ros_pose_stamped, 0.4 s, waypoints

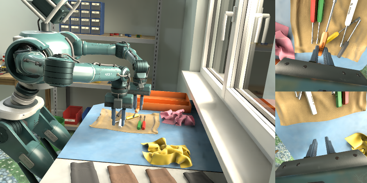R 409 -201 806, 1 1 -100, 100 0 1, 27. L 475 40 795, 0 3 -100, -100 9 0, 17. Base. Camera 541 -1229 1242, -6 96 -28, 100 7 6
right_pose: {position: {x: 0.4093, y: -0.2009, z: 0.8061}, orientation: {x: -0.707, y: -0.707, z: -0.006, w: 0.002}}
right_gripper: {position: 0.0266}
left_pose: {position: {x: 0.4748, y: 0.0401, z: 0.7951}, orientation: {x: -0.674, y: 0.739, z: 0.011, w: 0.013}}
left_gripper: {position: 0.0165}
base: {forward: 0.0000, left: 0.0000, turn_left: 0.000}

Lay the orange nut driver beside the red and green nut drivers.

right_pose: {position: {x: 0.4092, y: -0.2009, z: 0.8060}, orientation: {x: -0.707, y: -0.707, z: -0.006, w: 0.002}}
left_pose: {position: {x: 0.4970, y: 0.0283, z: 0.7948}, orientation: {x: -0.707, y: 0.707, z: 0.015, w: 0.018}}
left_gripper: {position: 0.0000}
base: {forward: -0.0002, left: 0.0001, turn_left: 0.000}
